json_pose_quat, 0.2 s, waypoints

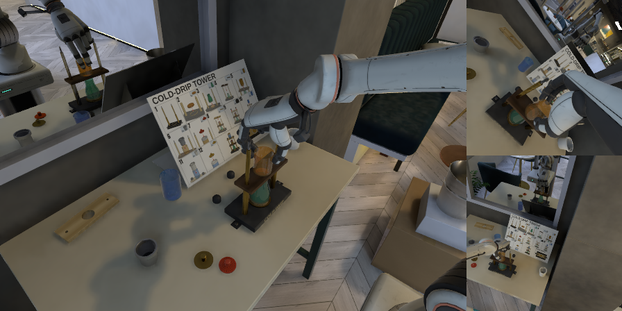R 544 -126 197, 4 -19 -98, 99 17 0, 47, tips 21 33 176, 33 101 178, 9 102 177, -15 61 79, -31 60 72. Base. Camera 221 393 689, 49 -60 -64, -76 -65 2
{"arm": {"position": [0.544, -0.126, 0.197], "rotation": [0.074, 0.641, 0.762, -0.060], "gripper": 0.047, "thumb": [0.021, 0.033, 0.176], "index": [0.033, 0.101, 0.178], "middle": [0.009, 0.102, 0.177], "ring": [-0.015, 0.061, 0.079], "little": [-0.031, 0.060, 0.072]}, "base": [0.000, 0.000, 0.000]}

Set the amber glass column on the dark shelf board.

{"arm": {"position": [0.544, -0.126, 0.195], "rotation": [0.074, 0.641, 0.761, -0.060], "gripper": 0.032, "thumb": [0.022, 0.042, 0.174], "index": [0.033, 0.097, 0.177], "middle": [0.009, 0.098, 0.176], "ring": [-0.014, 0.061, 0.079]}}
